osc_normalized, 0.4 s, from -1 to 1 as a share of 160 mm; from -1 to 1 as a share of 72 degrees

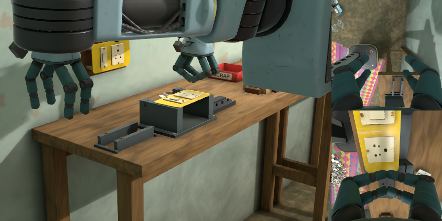R 427 -178 91, 0 0 -100, 100 -1 0, 0, tips 19 -6 109, 19 7 109, -19 6 108, -19 -6 109. L 380 329 164, 0 0 -100, 100 0 0, 75, tips 19 46 131, 19 -45 131, -19 -45 131, -19 45 131. Base. Camera -311 899 434, 59 -75 -31, -79 -62 0

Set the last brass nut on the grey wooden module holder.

[0.176, 0.683, -0.011, 0.000, 0.000, 0.000, 1.00, 0.000, 0.000, 0.000, 0.000, 0.000, 0.000, 0.000, 0.000, 0.000, 0.000, 0.000, 0.000, 0.002, 0.001, -0.001, 0.000, 0.000, 0.000, -0.34, 0.000, 0.000, 0.000, 0.000, 0.000, 0.000, 0.000, 0.000, 0.000, 0.000, 0.000, 0.000, 0.000, 0.000, 0.000]
